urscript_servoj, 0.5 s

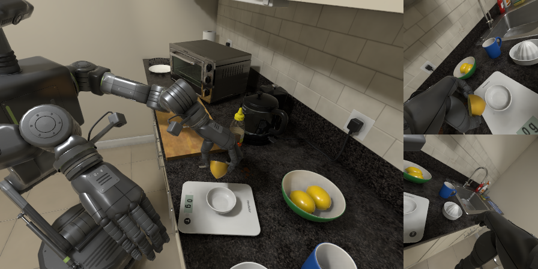R joints 110 32 -91 92 -125 75 -110, 632 -128 166, 26 -2 -97, 96 -9 26, 96, tips 16 -12 123, 22 106 124, 4 106 125, -12 107 122, -28 103 103. L joints 84 17 -53 71 31 -92 51, 680 140 121, 10 1 -99, -96 -27 -10, 47, tips 14 -14 124, 21 -75 126, 5 -77 125, -12 -70 122, -28 -72 109. Torso joints 248. Camera 814 -258 529, -36 72 -59, 88 48 5
servoj([1.9194, 0.5632, -1.5969, 1.6060, -2.1802, 1.3045, -1.9268]) # right
rq_move(0) # right
set_thumb([0.016, -0.012, 0.123]) # right
set_index([0.022, 0.106, 0.124]) # right
set_middle([0.004, 0.106, 0.125]) # right
set_ring([-0.012, 0.107, 0.122]) # right
set_little([-0.028, 0.103, 0.103]) # right
servoj([1.4701, 0.2910, -0.9167, 1.2370, 0.5358, -1.6108, 0.8938]) # left
rq_move(129) # left
set_thumb([0.014, -0.014, 0.124]) # left
set_index([0.021, -0.075, 0.126]) # left
set_middle([0.005, -0.077, 0.125]) # left
set_ring([-0.012, -0.070, 0.122]) # left
set_little([-0.028, -0.072, 0.109]) # left
set_torso([0.248])

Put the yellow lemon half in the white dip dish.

servoj([1.9164, 0.5639, -1.5981, 1.6076, -2.1822, 1.3026, -1.9247]) # right
set_thumb([0.015, -0.013, 0.123]) # right
set_index([0.021, 0.106, 0.124]) # right
set_ring([-0.012, 0.106, 0.122]) # right
set_little([-0.028, 0.104, 0.102]) # right
servoj([1.4971, 0.1199, -0.9887, 0.9317, 0.5015, -1.4041, 0.8488]) # left
rq_move(168) # left
set_thumb([0.016, -0.029, 0.122]) # left
set_index([0.021, -0.065, 0.123]) # left
set_middle([0.004, -0.072, 0.124]) # left
set_ring([-0.012, -0.069, 0.122]) # left
set_little([-0.027, -0.072, 0.109]) # left
set_torso([0.250])
